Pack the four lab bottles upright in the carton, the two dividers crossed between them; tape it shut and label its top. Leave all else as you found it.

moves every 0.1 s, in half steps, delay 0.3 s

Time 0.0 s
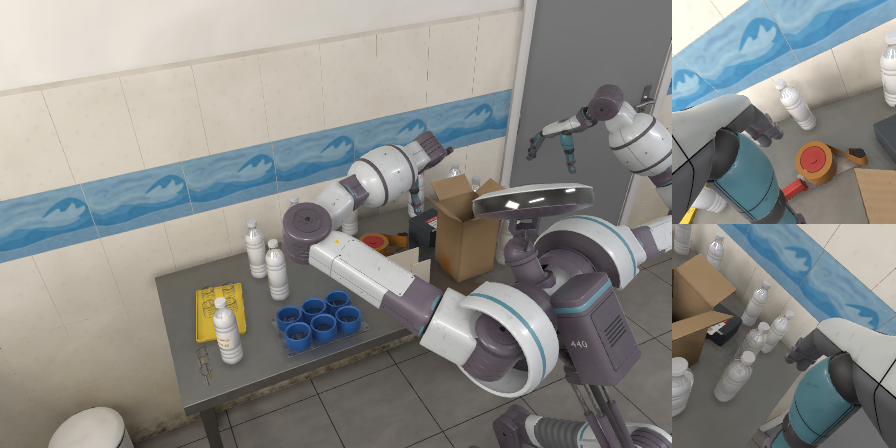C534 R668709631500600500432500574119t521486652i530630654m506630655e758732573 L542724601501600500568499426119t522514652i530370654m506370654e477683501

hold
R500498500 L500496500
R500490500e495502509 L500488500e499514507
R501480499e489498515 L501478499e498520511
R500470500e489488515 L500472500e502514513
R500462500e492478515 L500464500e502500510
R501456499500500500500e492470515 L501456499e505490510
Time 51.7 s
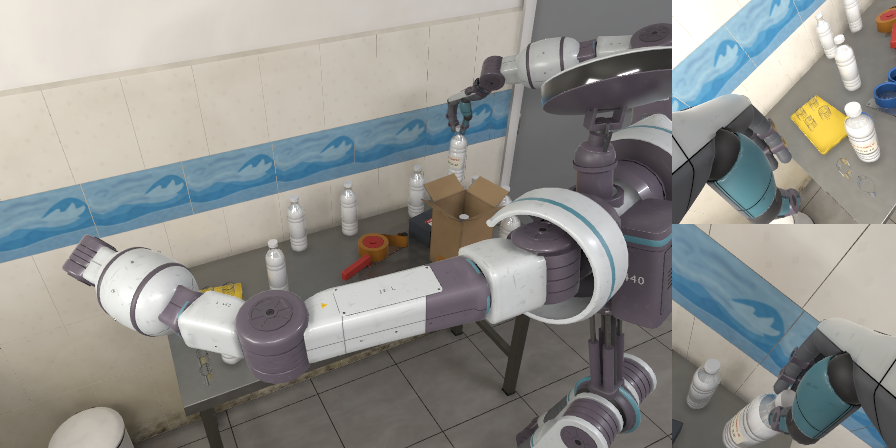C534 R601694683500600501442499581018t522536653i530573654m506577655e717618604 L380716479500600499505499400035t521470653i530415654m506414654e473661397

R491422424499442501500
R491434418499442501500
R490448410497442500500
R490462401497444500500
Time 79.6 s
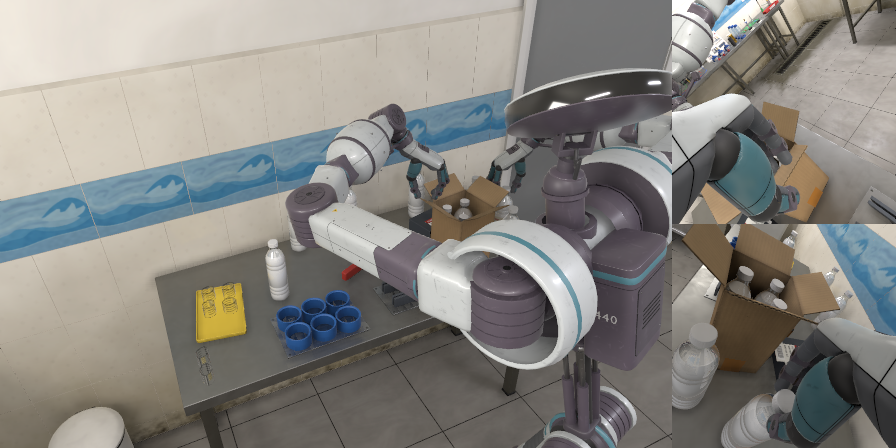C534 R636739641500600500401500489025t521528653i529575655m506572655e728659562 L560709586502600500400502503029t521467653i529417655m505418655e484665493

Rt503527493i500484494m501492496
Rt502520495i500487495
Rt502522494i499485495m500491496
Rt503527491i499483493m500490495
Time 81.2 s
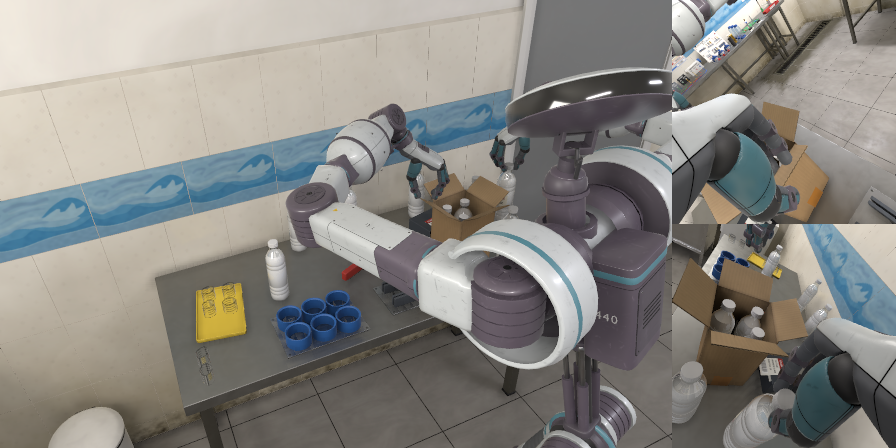C534 R636711640499600500400499495019t521534653i531573654m505572654e731662559 L560709587502600500400502503029t521467653i529417655m505418655e485664493

R491388492499510501500
R485398484499510501500
R475414471500510500500
R464428462500510500500
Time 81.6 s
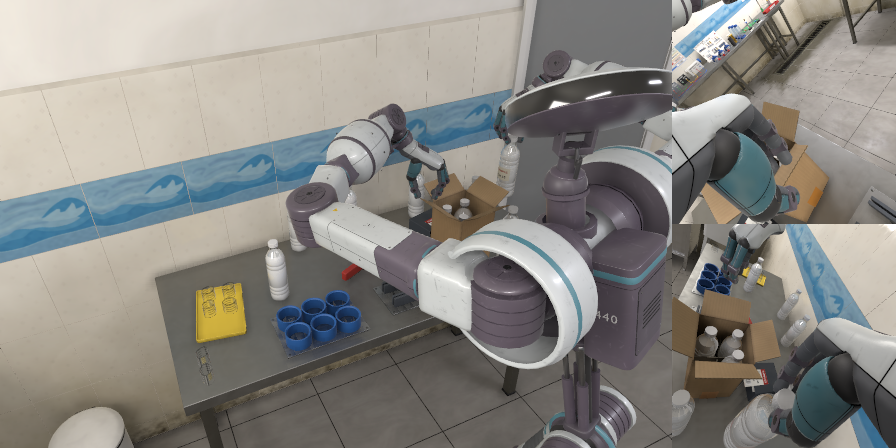C534 R636685640499600501400499503018t521534653i531573654m505572654e730660560 L560709587502600500400502503029t521467653i529417655m505418655e485664493

R454446450500510500500
R445460439499510501500
R434478429500512503500
R427490423500510503500
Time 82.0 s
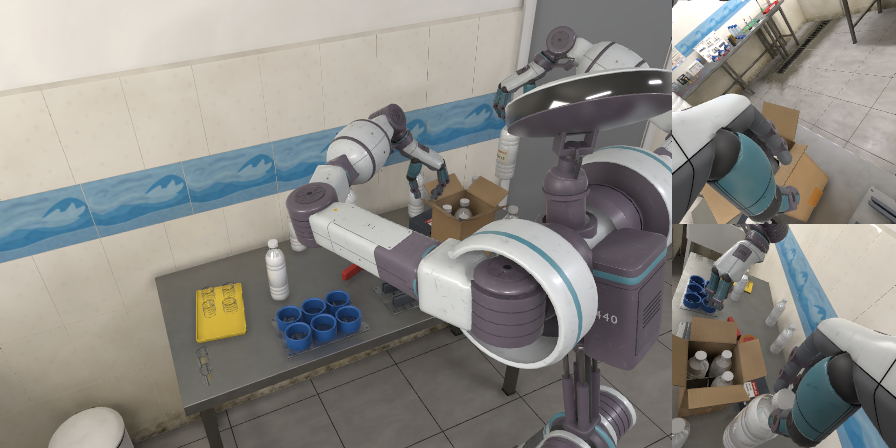C534 R630669634498600500401498510018t521534653i531573654m505572654e729657561 L560709587502600500400502503029t521467653i529417655m505418655e485664493

R430498423500508500500
R434498429499508501500
R445500442500508503500
R457500452500506503500
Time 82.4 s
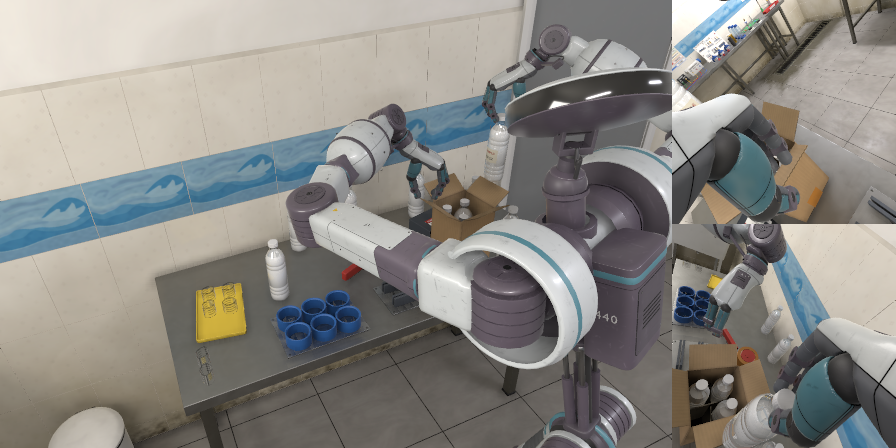C534 R616665619498600501402498518018t521534653i531573654m505572654e729657562 L560709587502600500400502503029t521467653i529417655m505418655e485664493

R469500463
R479498475499502501500
R490498488
hold
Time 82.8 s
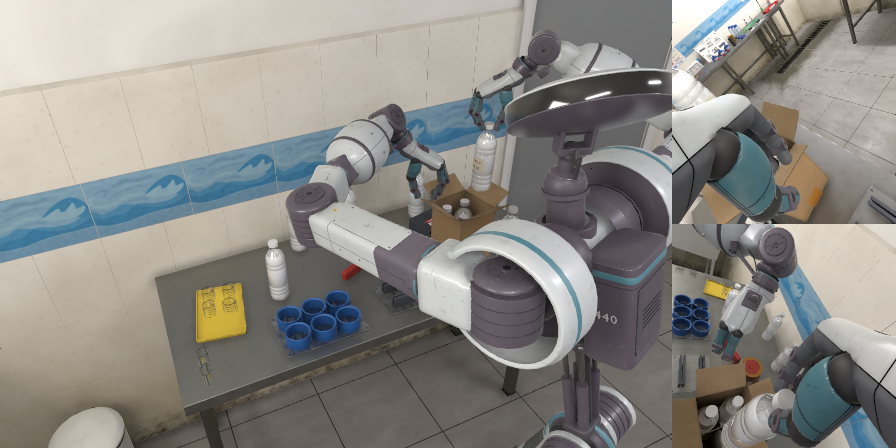C534 R605665607497600501403497523018t521534653i531573654m505572654e728655563 L560709586502600500400502503029t521467653i529417655m505418655e485664493

hold
hold
R500508500
R499522501500500497500
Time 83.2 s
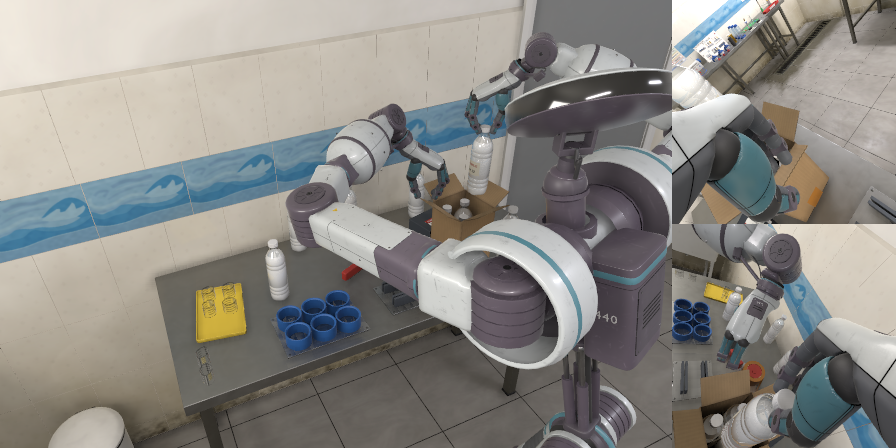C534 R603665605497600501403497524018t521534653i531573654m505572654e728654563 L560709587502600500400502503029t521467653i529417655m505418655e485664493

R499540501
R497552503500500497500
R500560503500500497500
R503560500500500497500
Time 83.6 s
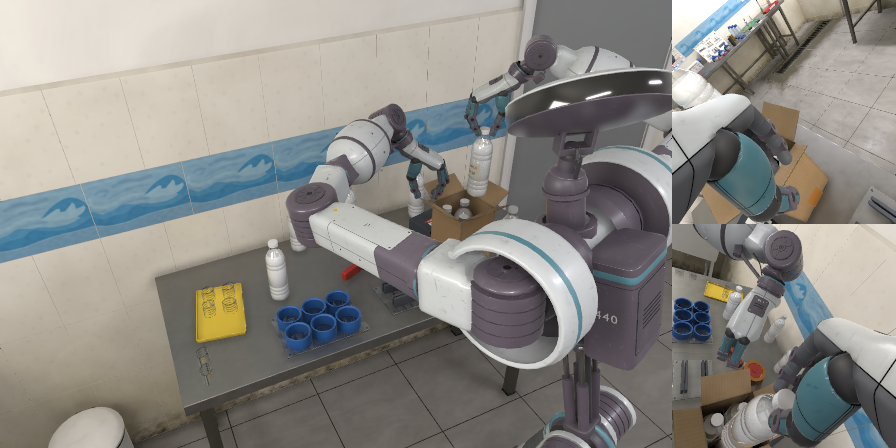C534 R603668605497600500403497524018t521534653i531573654m505572654e728655563 L560709586502600500400502503029t521467653i529417655m505418655e485664493

R507558498500500497500
R508556497500500497500
R508554497t504526492
R507550495499500499500
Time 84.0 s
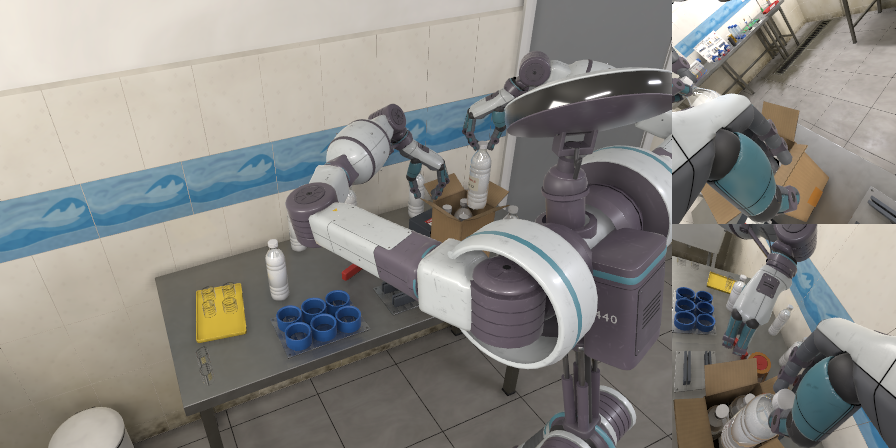C534 R603682605500600500403500524018t521534653i531573654m505572654e729660561 L560709587502600500400502503029t521467653i529417655m505418655e485664493

R506542497
R504538498
R501532499501500499500
R501526499
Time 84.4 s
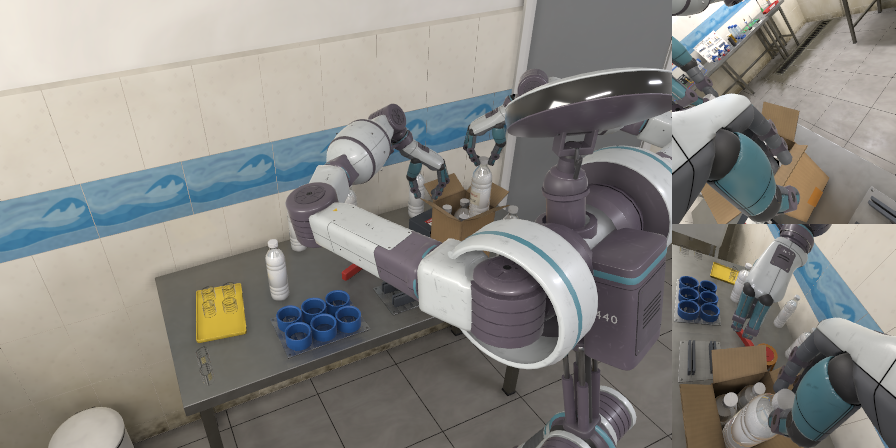C534 R605693605501600499403501524018t522534653i531573654m505572654e731664559 L560709587502600500400502503029t521467653i529417655m505418655e485664493

R500520497e503496497
R500516497
R500512500
R500508500
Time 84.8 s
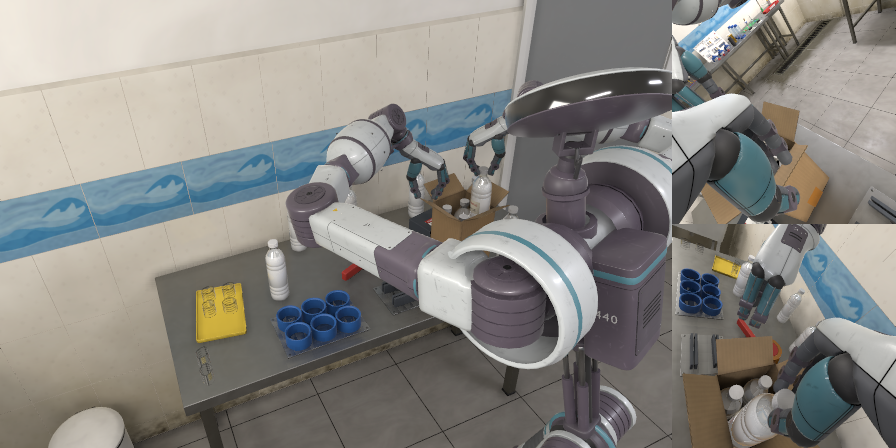C534 R605701605502600499403502524018t522534653i531573654m505572654e732666557 L560709587502600500400502503029t521467653i529417655m505418655e485664493

hold
hold
hold
hold
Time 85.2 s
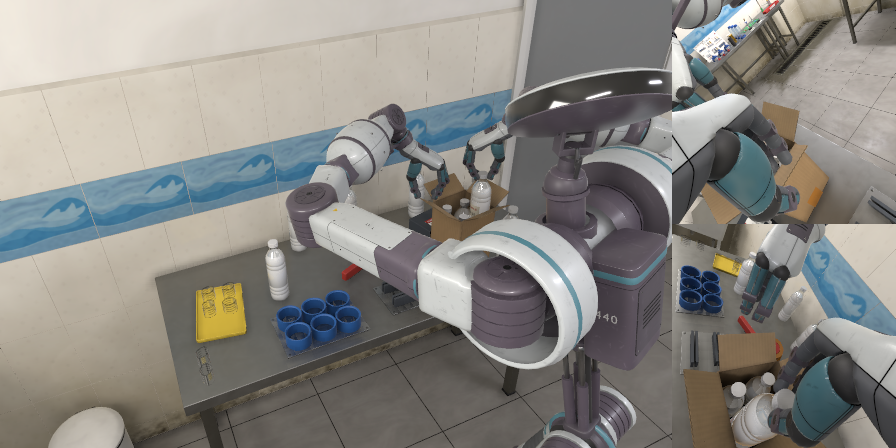C534 R605704605502600500403502524018t522534653i531573654m505572654e732666557 L560709587502600500400502503029t521467653i529417655m505418655e485664493

hold
R501514499
R503534500500500503500
R504558498
R504572498
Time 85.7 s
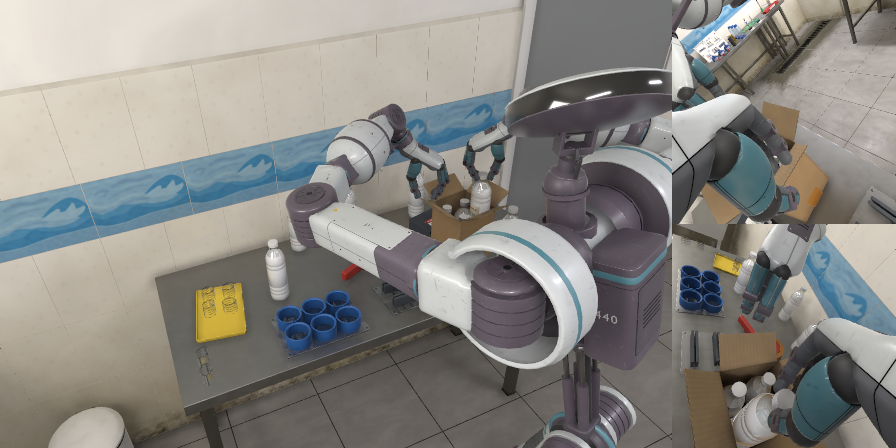C534 R605705605502600500403502524018t522534653i531573654m505572654e732667557 L560709586502600500400502503029t521467653i529417655m505418655e485664493

R501580499501500501500
R500578497
R498568496
R499556499e499498501
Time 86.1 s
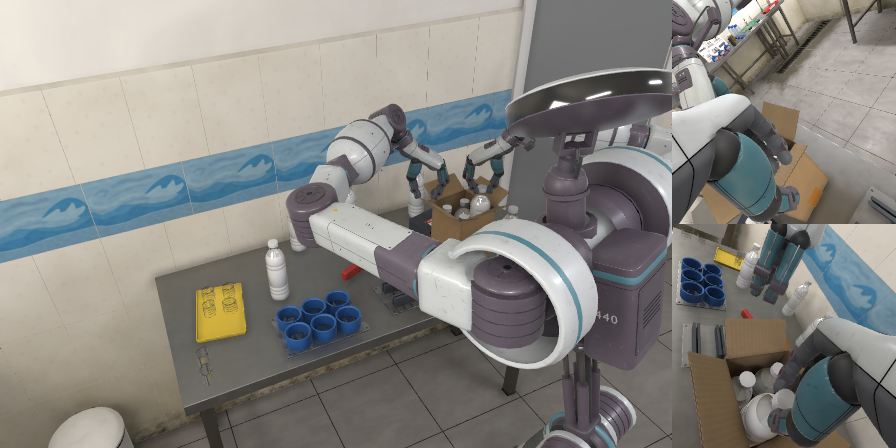C534 R606720605500600500403500524018t522534653i531573654m505572654e734671554 L560709587502600500400502503029t521467653i529417655m505418655e485664493

R499542499e500490503
R500530500
R500516500
R500510500
